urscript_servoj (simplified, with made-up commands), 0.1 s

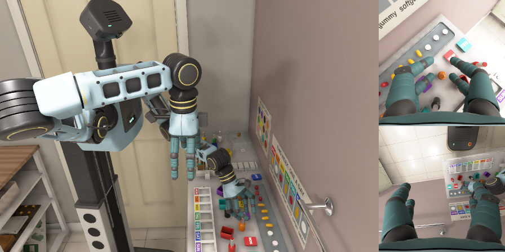R joints -2 122 23 118 -53 91 126, 364 -305 456, 0 0 -100, 0 100 0, 112, tips 19 -66 131, 19 66 131, -19 66 131, -19 -66 131. L joints 28 -9 -47 69 7 -60 102, 531 -121 93, 46 -34 -82, -60 -80 0, 28, tips 18 22 131, 19 -22 131, -19 -22 131, -19 23 131. Torso joints 865. Base. Camera 468 -841 831, -15 87 -46, 99 14 -5
right: servoj([-0.0395, 2.1249, 0.4069, 2.0643, -0.9209, 1.5854, 2.1987])
right: rq_move(0)
right: set_thumb([0.019, -0.066, 0.131])
right: set_index([0.019, 0.066, 0.131])
right: set_middle([-0.019, 0.066, 0.131])
right: set_ring([-0.019, -0.066, 0.131])
left: servoj([0.4888, -0.1551, -0.8146, 1.2079, 0.1301, -1.0509, 1.7736])
left: rq_move(190)
left: set_thumb([0.018, 0.022, 0.131])
left: set_index([0.019, -0.022, 0.131])
left: set_middle([-0.019, -0.022, 0.131])
left: set_ring([-0.019, 0.023, 0.131])
set_torso([0.865])
set_base([0.000, 0.000, 0.0000])

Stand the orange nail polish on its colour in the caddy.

left: servoj([0.4873, -0.1582, -0.8151, 1.1882, 0.1296, -1.0321, 1.7722])
left: rq_move(205)
left: set_thumb([0.018, 0.017, 0.131])
left: set_index([0.019, -0.017, 0.131])
left: set_middle([-0.019, -0.017, 0.131])
left: set_ring([-0.019, 0.019, 0.131])
set_base([0.000, 0.000, 0.0001])
